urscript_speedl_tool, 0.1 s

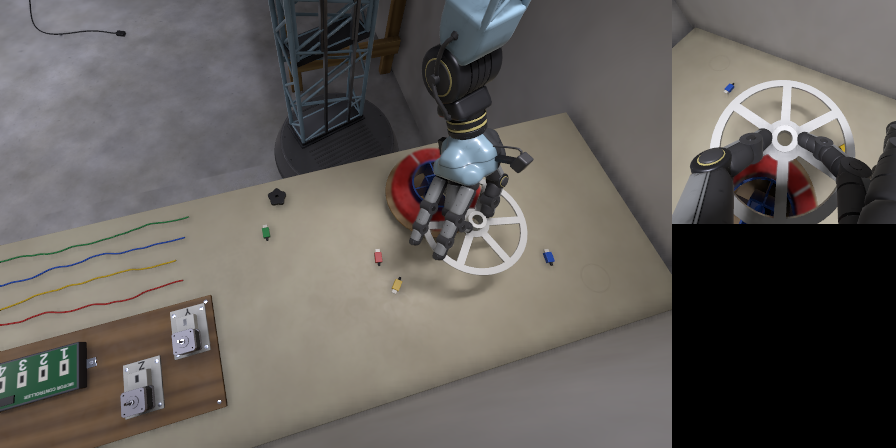R 283 568 234, 34 78 -52, -81 -3 -58, 32, tips 0 -28 176, 30 126 156, 0 28 177, -30 126 155. Base. Camera 726, 2 94 35, 100 -2 0

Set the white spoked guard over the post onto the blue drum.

speedl(in_tool([-0.169, -0.055, -0.135, -0.13, -0.02, 0.21]), a=5)
rq_move(226)
set_thumb([0.000, 0.000, 0.000])
set_index([0.000, 0.000, 0.000])
set_middle([0.000, 0.000, 0.000])
set_ring([0.000, 0.000, 0.000])
set_base([0.000, 0.000, 0.00])
